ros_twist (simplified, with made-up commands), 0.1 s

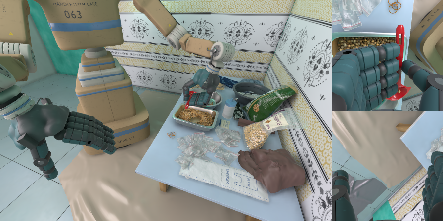R 698 -109 215, 9 34 -93, 0 94 34, 156, tips 0 -96 181, 43 93 184, 14 93 184, -14 93 184, -43 93 184. L 509 411 157, -22 -25 -94, -65 -68 34, 6, tips 0 42 181, 43 10 166, 14 10 166, -14 10 166, -43 10 166. Camera 1057 17 575, -74 32 -59, 40 92 -1

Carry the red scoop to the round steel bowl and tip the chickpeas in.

right_twist: {linear: {x: 0.000, y: 0.000, z: 0.000}, angular: {x: 0.00, y: 0.00, z: 0.00}}
right_gripper: {position: 0.156}
right_thumb: {thumb_x: 0.000, thumb_y: 0.000, thumb_z: 0.000}
right_index: {index_x: 0.000, index_y: 0.000, index_z: 0.000}
right_middle: {middle_x: 0.000, middle_y: 0.000, middle_z: 0.000}
right_ring: {ring_x: 0.000, ring_y: 0.000, ring_z: 0.000}
right_little: {little_x: 0.000, little_y: 0.000, little_z: 0.000}
left_twist: {linear: {x: 0.120, y: -0.187, z: 0.007}, angular: {x: 0.00, y: 0.05, z: 0.08}}
left_gripper: {position: 0.000}
left_thumb: {thumb_x: 0.000, thumb_y: 0.000, thumb_z: 0.000}
left_index: {index_x: 0.000, index_y: 0.000, index_z: 0.000}
left_middle: {middle_x: 0.000, middle_y: 0.000, middle_z: 0.000}
left_ring: {ring_x: 0.000, ring_y: 0.000, ring_z: 0.000}
left_little: {little_x: 0.000, little_y: 0.000, little_z: 0.000}
